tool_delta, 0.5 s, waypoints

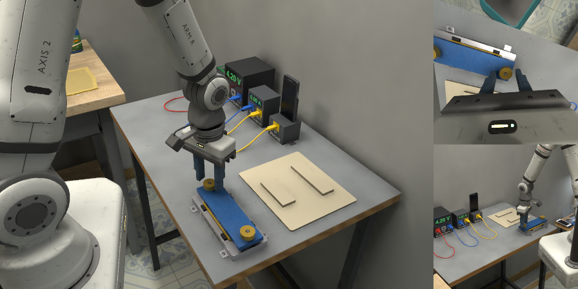R -25 534 614, 0 100 -1, -77 0 63, 43. Camera 598, -1 58 81, 100 2 0

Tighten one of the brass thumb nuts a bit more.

R500500511500500495500
